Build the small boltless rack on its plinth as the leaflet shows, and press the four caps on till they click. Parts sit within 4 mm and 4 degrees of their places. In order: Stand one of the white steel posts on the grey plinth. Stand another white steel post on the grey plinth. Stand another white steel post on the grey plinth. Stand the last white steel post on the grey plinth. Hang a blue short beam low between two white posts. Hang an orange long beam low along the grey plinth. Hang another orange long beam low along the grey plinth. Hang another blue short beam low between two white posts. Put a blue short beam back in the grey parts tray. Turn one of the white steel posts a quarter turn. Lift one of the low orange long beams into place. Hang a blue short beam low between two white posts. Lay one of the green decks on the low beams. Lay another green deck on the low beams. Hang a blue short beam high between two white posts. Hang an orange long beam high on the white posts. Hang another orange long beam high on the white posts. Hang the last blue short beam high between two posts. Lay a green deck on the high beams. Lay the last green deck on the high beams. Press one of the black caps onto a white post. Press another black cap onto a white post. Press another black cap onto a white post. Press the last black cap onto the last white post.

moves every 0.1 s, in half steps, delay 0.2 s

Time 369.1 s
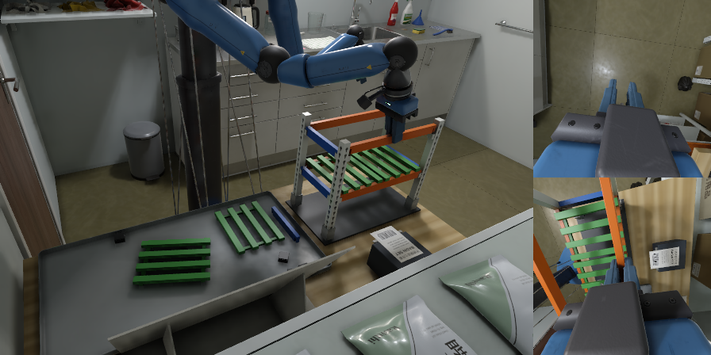C534 R589610467522597513547501412011e508572495 L617641673534592519544503410021e535619623

R498512501
R498512501
R500510500
R500506500
R500502500
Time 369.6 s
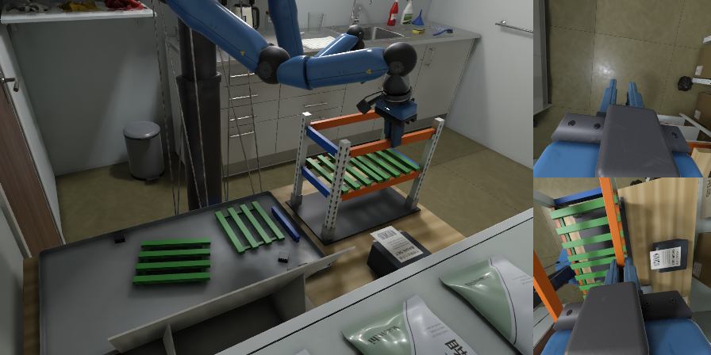C534 R589613467521597513547501412011e507574495 L617641673534592519544503410021e535619623

hold
hold
hold
hold
R500500500500500500510
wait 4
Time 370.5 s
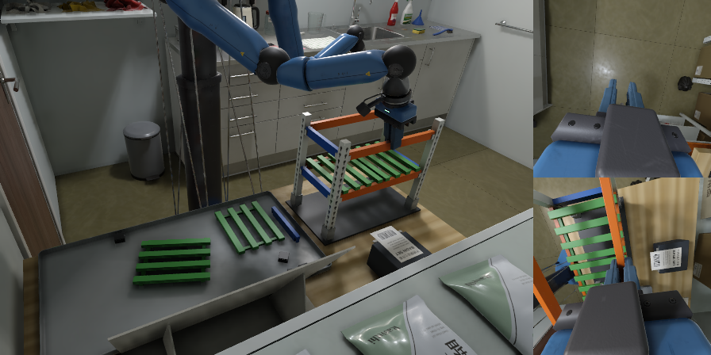C534 R589614467522597513547501412011e507574495 L617641673534592519544503410021e535619623

hold
R498488501
R498470501
R500450500
R499436498499502498500
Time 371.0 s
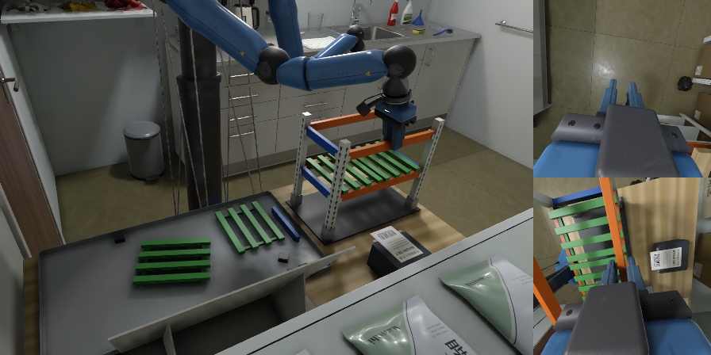C534 R589613467522597513547501412021e507574495 L617641673534592519544503410021e535619623

R492436495500510494500
R480450486500520487500
R471468479498528482500
R464478477496532478500
R460484478497532474500
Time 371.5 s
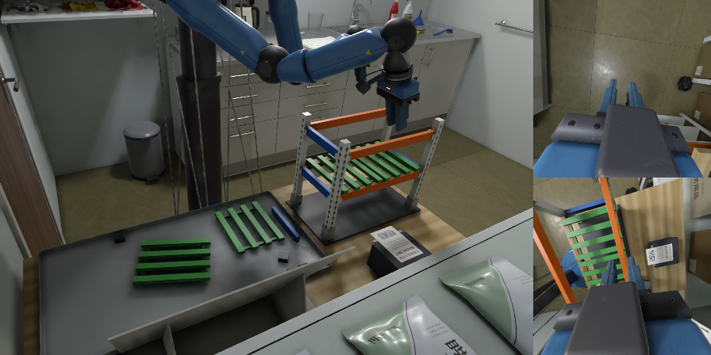C534 R587598466528595510540498409021e506574494 L617641673534592519544503410021e535619623

R456486478496534472500
R451486475495536468500
R447486477495538463500
R437488474496542461500
R428488473495544457500
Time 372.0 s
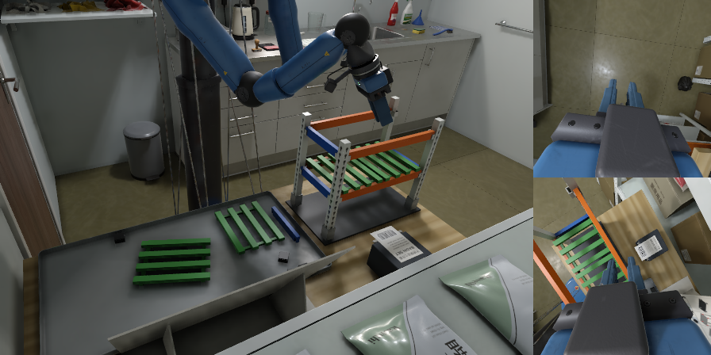C534 R574593459555583491503487401021e488597498 L617641673534592519544503410021e535619623

R420488474494546455500
R413490477495546453500
R410506482497546456500
R410532488502544465500
R420566495512538481500
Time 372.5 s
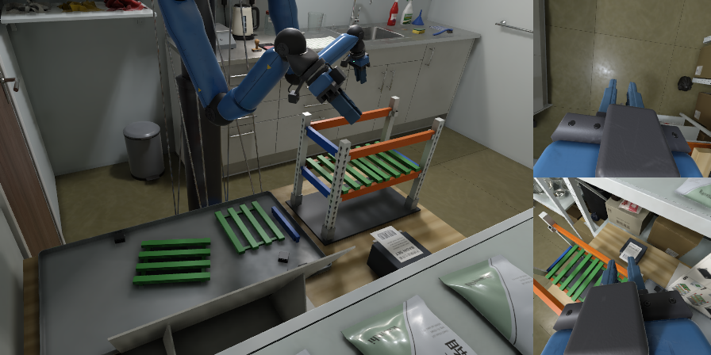C534 R553590452574554460457492410021e462616512 L617641673534592519544503410021e535619623

R432600501520532497500
R447622507525528510500
R459632511528524519500
R465634515530522523500
R466632519528520524500
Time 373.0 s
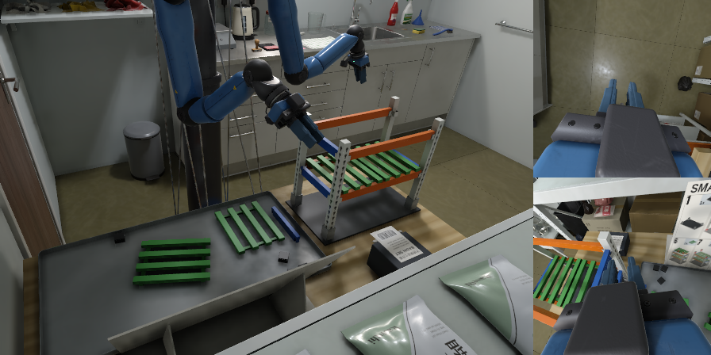C534 R534614453562557446430508429021e443622527 L617641673534592519544502410021e535619623

R465630521527520526500
R462628525526522529500
R463620526522520526500
R467604525519516523500
R473580519513512517500
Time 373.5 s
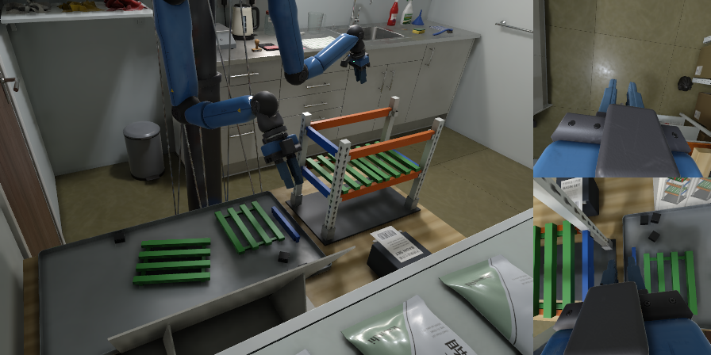C534 R524650458534582454416505446021e440623529 L617641673534592519544503410021e535619623

R483554511506508511500
R491532505
R497512503
hold
hold
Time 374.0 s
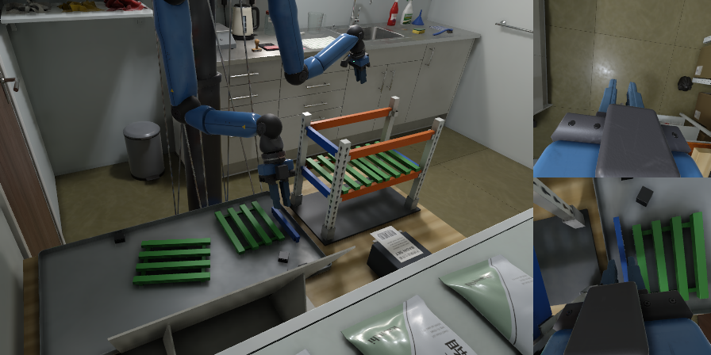C534 R519666462522588458411500454021e440623530 L617641673534592519544503410021e535619623

hold
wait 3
R501510496502500499500
R502524493
R501532496
R500534500
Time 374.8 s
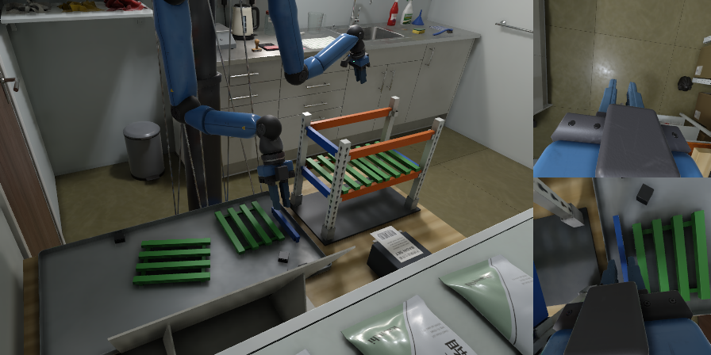C534 R519668461522588459412500453021e440623529 L617641673534592519544503410021e535619623

R499532503
R498526501
R498518501
R500512500500500500478
R500506500
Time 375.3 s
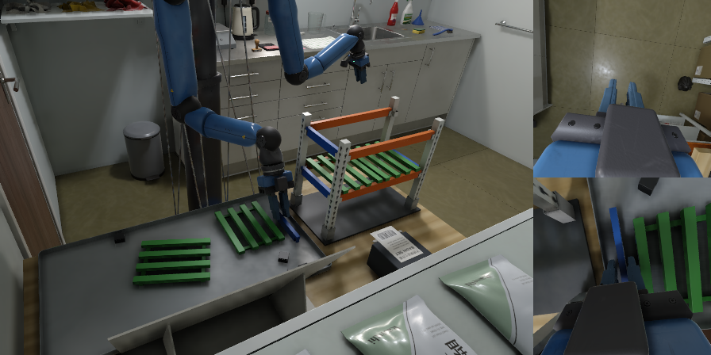C534 R519677461522589459411500453021e440623530 L617641673534592519544503410021e535619623

hold
hold
R500496500
R500480500
R500458500
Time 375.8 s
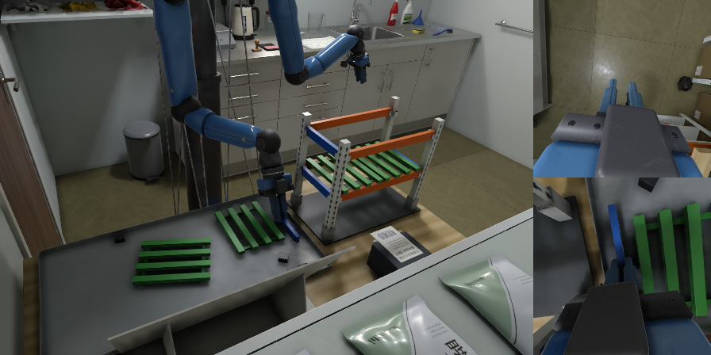C534 R519678461522589459412500453011e440623530 L617641673534592519544503410021e535619623

R500436500
R501418497
R504396492495500498500
R504382488492500495500
R505372485486500490500
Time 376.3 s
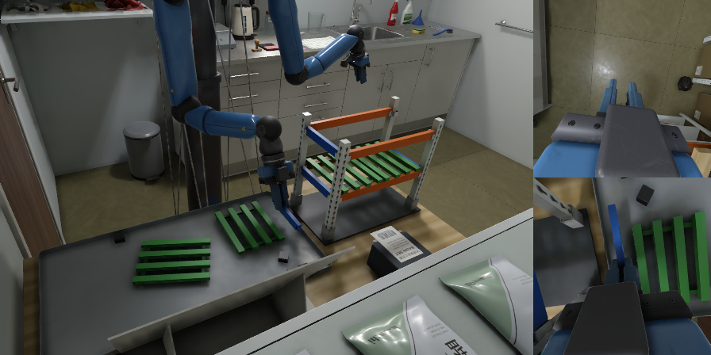C534 R520662461522588459412500453011e441623529 L617641673534592519544503410021e535619623

R506368483483500487500
R512368485482500485500
R519368487481502483500
R531370493481502483500
R548378502484500485500
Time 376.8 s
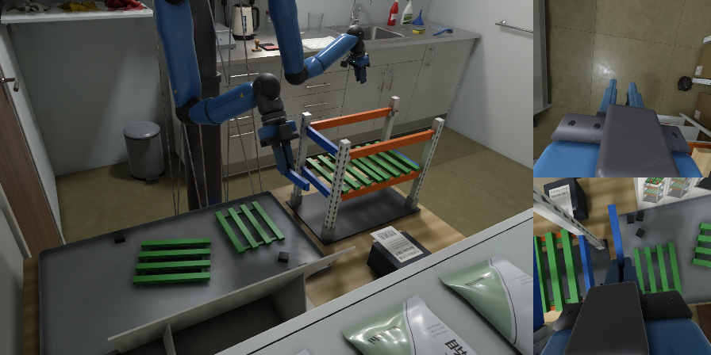C534 R521630457531580448412503453011e445622526 L617641673534592519544503410021e535619623

R571396513490496489500
R594418523498490494500
R611450536511486502500
R618476544522484509500
R619492550529482515500
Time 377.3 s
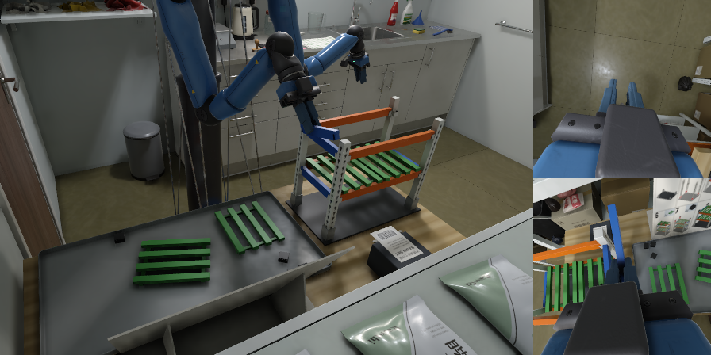C534 R540599460541570442414508449011e470615517 L617641673534592519544503410021e535619623

R616500555532480518500
R609502558531482516500
R602502558527488516500
R595502561521494516500
R590500565514500514500
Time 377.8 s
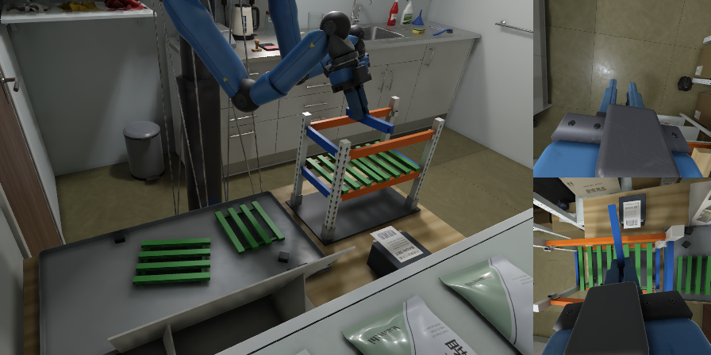C534 R572597474536588470422511439011e496596512 L617641673534592519544503410021e535619623

R587500570502504512500
R586498573492510507500
R580496573481514501500
R571494572475516494500
R560494565472514489500
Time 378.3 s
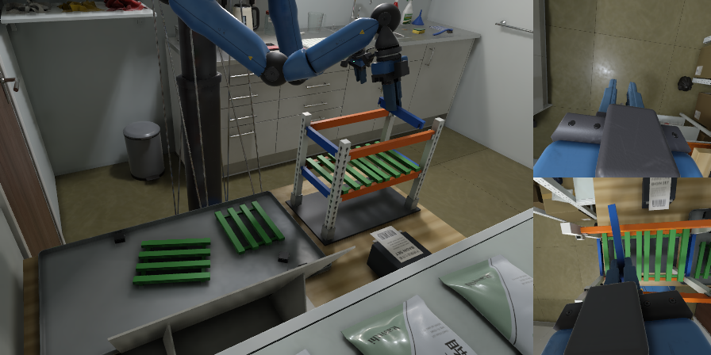C534 R597597492524593472418504443011e513578522 L617641673534592519544503410021e535619623

R552494555474512486500
R539496541478510487500
R527496528483506489500
R514500514491502493500
hold
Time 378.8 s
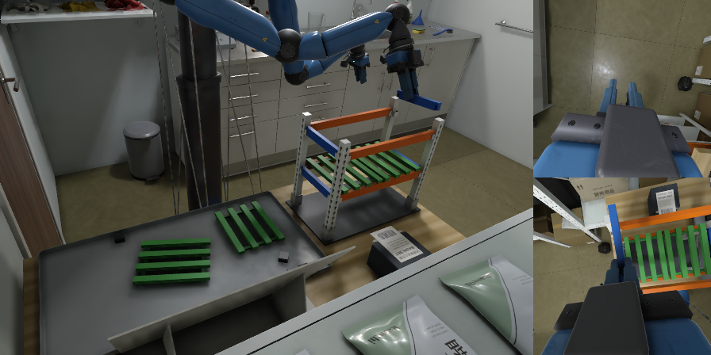C534 R610595507527582450412499452011e518570534 L617641673534592519544503410021e535619623

hold
hold
hold
hold
hold
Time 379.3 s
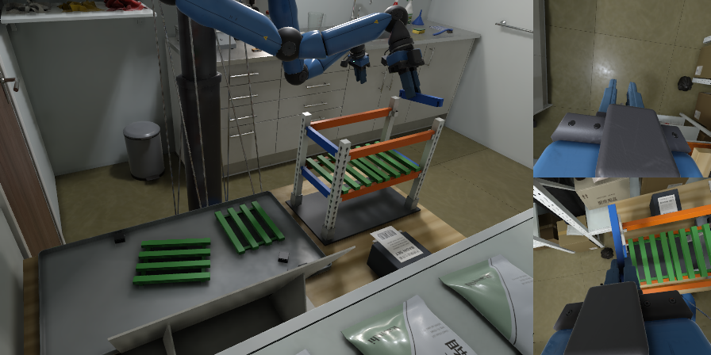C534 R612595508529579447412500453011e518570536 L617641673534592519544503410021e535619623

R501514502
R501528502
R498532505
R496528506
R498526505
R499524503503500501500
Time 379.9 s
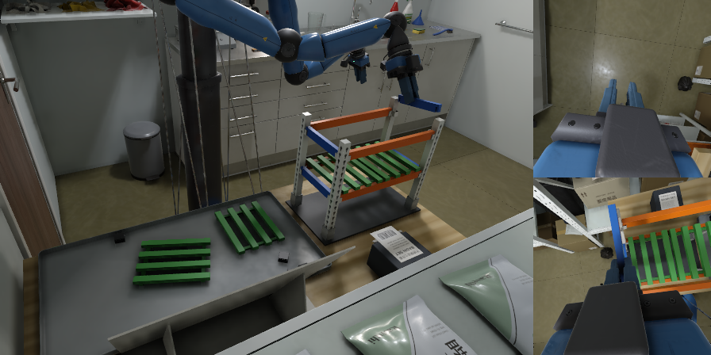C534 R612601509529580447412500453011e517572537 L617641673534592519544503410021e535619623

R500528500516500509500
R501530497527500516500
R501520497521500511500
R499510498
R498508501
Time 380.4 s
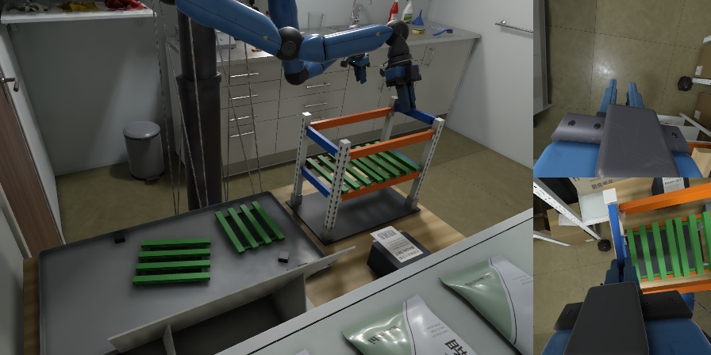C534 R612609509523587457412500453011e520566533 L617641673534592519544503410021e535619623

R498510501500500500500
R498512501
R500512500
R500510500
R500508500
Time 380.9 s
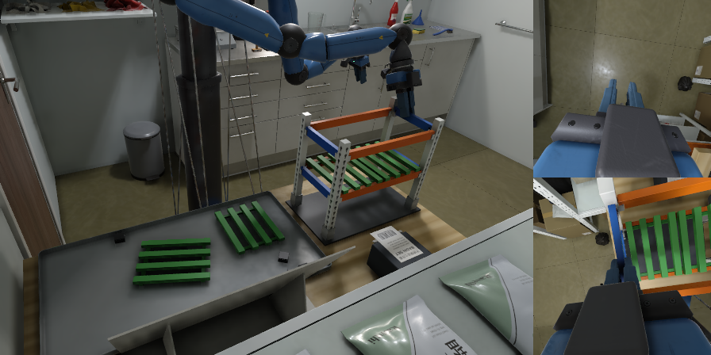C534 R612612509522588459412500453011e519567533 L617641673534592519544502410021e535619623

hold
hold
hold
hold
hold
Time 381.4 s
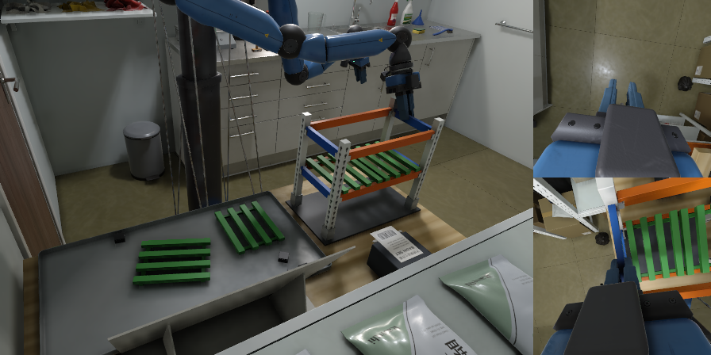C534 R612613509522588459412500453011e519567533 L617641673534592519544503410021e535619623

R499500498500500500510
hold
hold
hold
hold
hold
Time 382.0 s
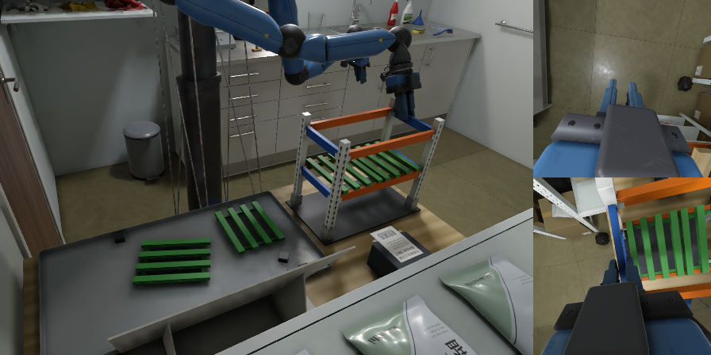C534 R612613509522588459412500453021e519567533 L617641673534592519544503410021e535619623

R500488500
R498470501
R497450497
R495438491503498503500
R483442466509498507500
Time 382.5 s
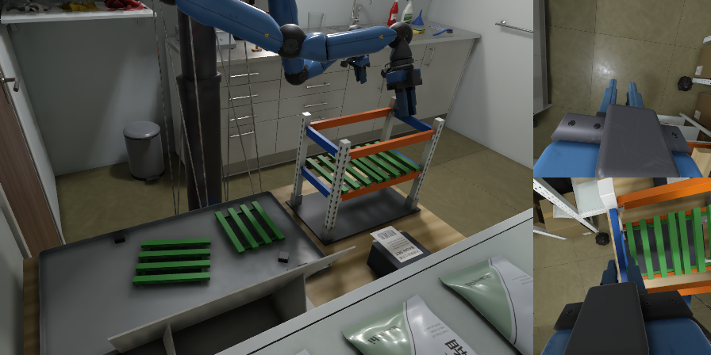C534 R612609509522588459412500453021e519567533 L617641673534592519544503410021e535619623

R466464429516496513500
R451488401519494517540
R446500388517492513540
R443506385514494508540
R438508384510496503540
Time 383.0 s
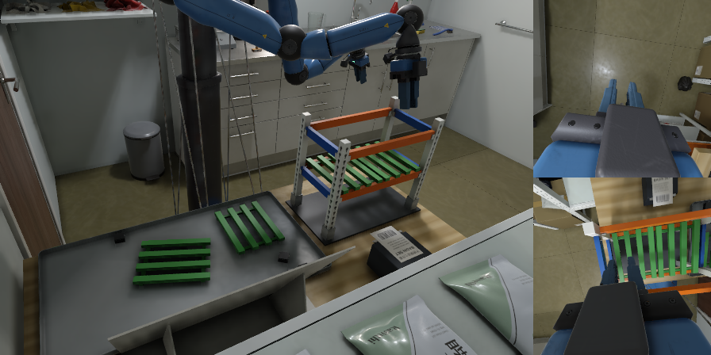C534 R604599493515594470414497449021e519565523 L617641673534592519544502410021e535619623

R437510387506496500540
R436512389504496499527
R434516390503500497500
R429518392504504494500
R424522398506508493500
